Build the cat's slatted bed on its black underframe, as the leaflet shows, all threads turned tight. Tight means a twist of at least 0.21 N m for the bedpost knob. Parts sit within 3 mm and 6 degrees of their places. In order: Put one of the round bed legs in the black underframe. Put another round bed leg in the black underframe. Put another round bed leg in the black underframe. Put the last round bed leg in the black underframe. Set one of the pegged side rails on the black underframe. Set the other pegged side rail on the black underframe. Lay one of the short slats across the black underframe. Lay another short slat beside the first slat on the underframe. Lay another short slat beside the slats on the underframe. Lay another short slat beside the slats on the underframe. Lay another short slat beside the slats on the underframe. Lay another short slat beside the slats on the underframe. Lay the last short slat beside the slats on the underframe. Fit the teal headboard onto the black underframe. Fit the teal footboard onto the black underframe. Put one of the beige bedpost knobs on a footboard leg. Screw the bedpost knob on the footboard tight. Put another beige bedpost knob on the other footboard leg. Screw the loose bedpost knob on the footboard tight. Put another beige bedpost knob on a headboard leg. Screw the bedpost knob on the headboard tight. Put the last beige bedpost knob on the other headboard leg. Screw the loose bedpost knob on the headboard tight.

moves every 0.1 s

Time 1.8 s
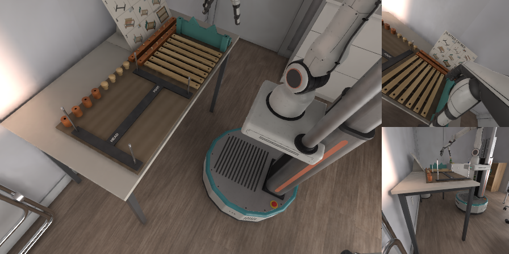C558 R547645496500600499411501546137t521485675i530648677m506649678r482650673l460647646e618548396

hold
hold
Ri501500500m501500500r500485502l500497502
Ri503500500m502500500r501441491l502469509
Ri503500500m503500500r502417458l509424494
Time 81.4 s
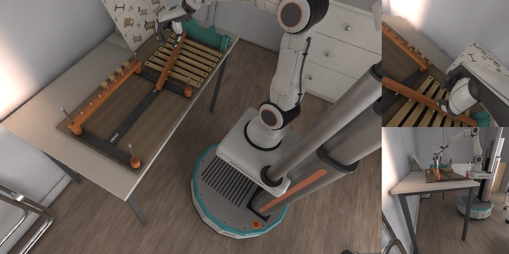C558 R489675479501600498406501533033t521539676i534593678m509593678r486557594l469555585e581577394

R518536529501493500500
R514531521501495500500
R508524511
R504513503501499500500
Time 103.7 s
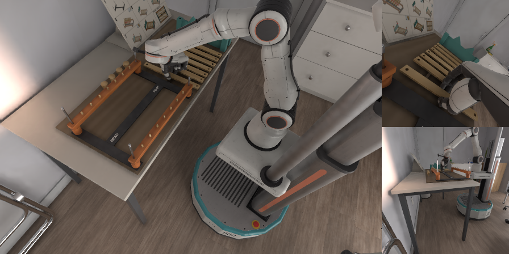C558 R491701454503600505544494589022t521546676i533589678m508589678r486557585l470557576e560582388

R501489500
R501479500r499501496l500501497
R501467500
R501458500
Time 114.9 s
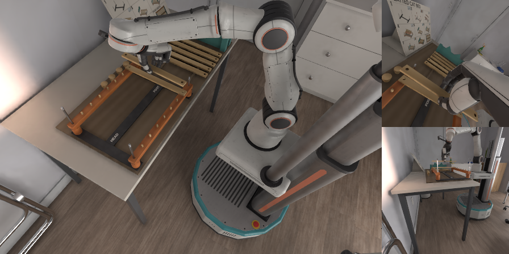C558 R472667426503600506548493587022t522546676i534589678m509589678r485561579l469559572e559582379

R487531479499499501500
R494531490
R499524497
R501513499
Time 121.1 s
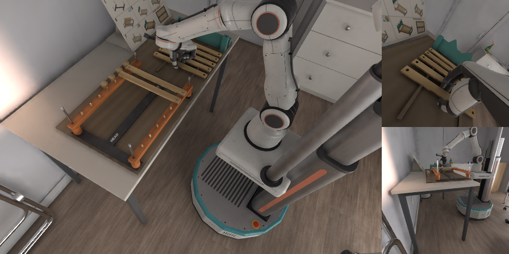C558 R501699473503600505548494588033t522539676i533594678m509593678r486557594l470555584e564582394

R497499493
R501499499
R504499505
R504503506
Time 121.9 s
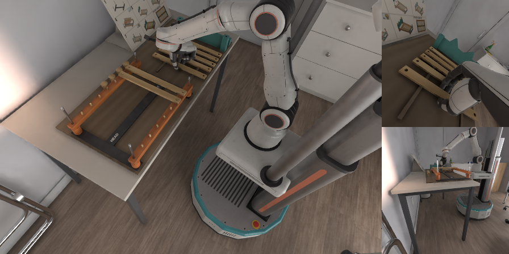C558 R501701474503600505548494588026t522542676i534589678m509590678r486557594l470555584e563583394

Rt500498500i500499500m500495500
Rt500504499i500497499m500498499
Rt501519495i499492497m500494497r500501497l500501497
Rt503532490i498486495m500489495r500500496l501500496
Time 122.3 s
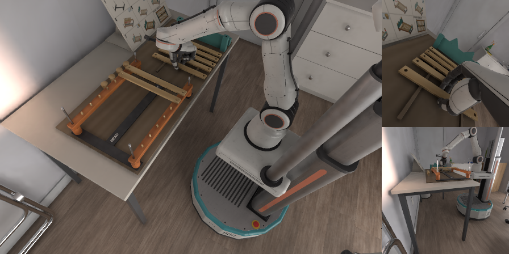C558 R501702474503600505548494588023t521543676i534587678m509588677r486558592l470556583e563583395

Rt503534488i497484494m499486494r500500496l501501496
Ri497482494m499485493r500500496l501501496
Rt504533488r500500496
R501497499r500501496l501501497
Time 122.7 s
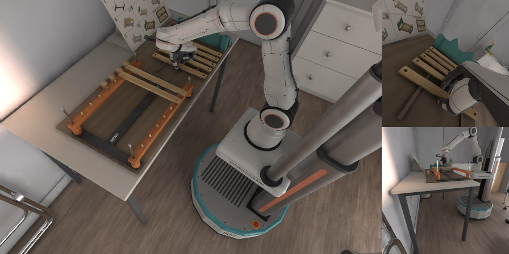C558 R501701474503600505548494588022t521544676i534587678m509588677r486557587l470557578e563583395

R501488499r500501496l500501497
R501476500
R500462500r499501496l500501497
R499453498
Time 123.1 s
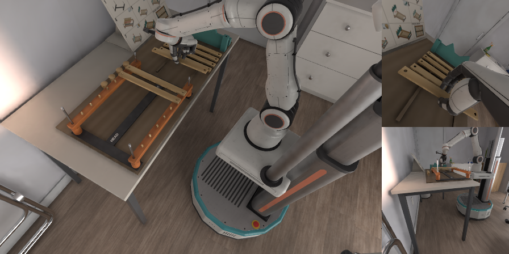C558 R501690474502600505548494588022t521544676i534587678m509587677r486559582l470558574e566581392

R495449491r499501497l500501497
R491451484
R484459474r500502498l500501499
R478469466
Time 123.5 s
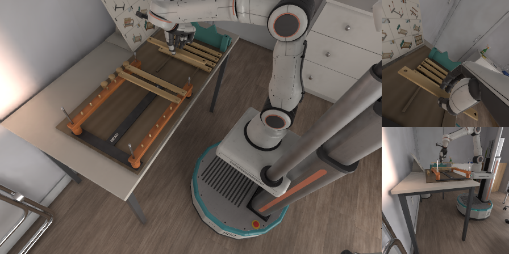C558 R496670465502600506548494588022t521544676i534587678m509587677r486560580l469559572e572578387

R474481460
R472490455
R471496453
R471498454
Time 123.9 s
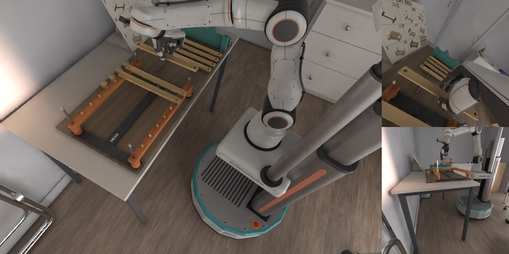C558 R484666446503600506548493588022t521544676i534587678m509587677r486560580l469560572e568578383

R471498454
R471498454
R471498453
R471500453
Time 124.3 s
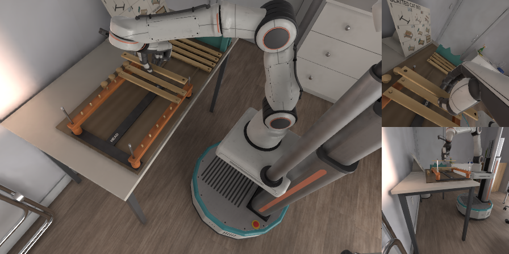C558 R472665426503600506548493588022t521544676i534587678m509587677r486560580l469560572e561581379

R473504456
R476511461
R481522469
R487532478
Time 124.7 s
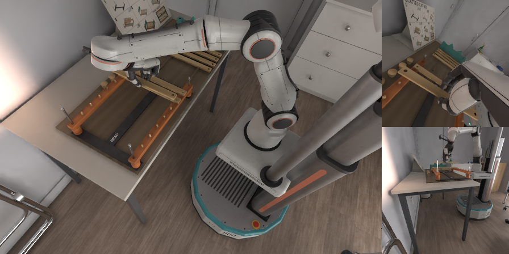C558 R463671410503600506548493588022t521544676i534587678m509587677r486560580l469560572e552586375

R494532489
R499526496
R501513500
hold
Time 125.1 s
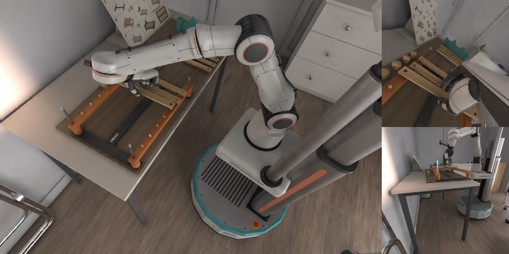C558 R462681408503600506548494588022t521544676i534587678m509587677r486560580l469560572e548588374

hold
hold
hold
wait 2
R502504500500500501500
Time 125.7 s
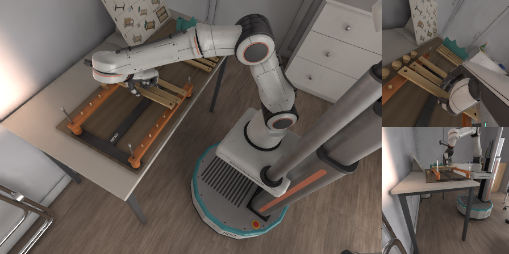C558 R462681408503600505548494588022t521544676i534587678m509587677r486560580l469560572e548588374

R503508501500501502500t505533488m499485494r500501499
R502508501501501501500
R501505500502500499500
R500504498504500498500
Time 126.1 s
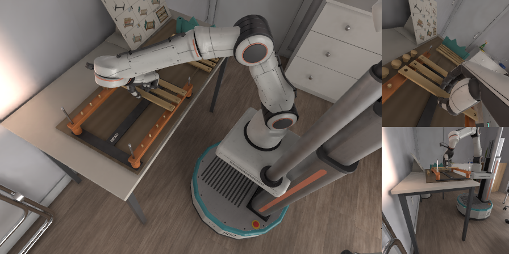C558 R462684408503600508548492587022t522544676i534587678m509587677r486561579l469560572e547589374

R500503498505500497500
R500502498505500497500
R500502499505500497500
R501502499
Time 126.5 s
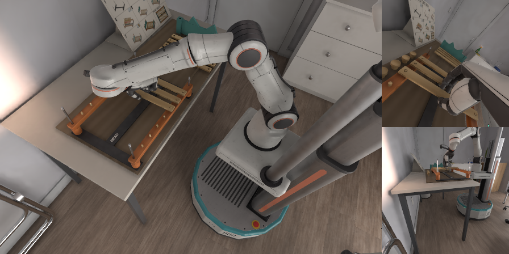C558 R462686408507599515548484586022t522544676i534587678m509587677r486561579l469560572e544591372

hold
R502499500501500500500
hold
hold
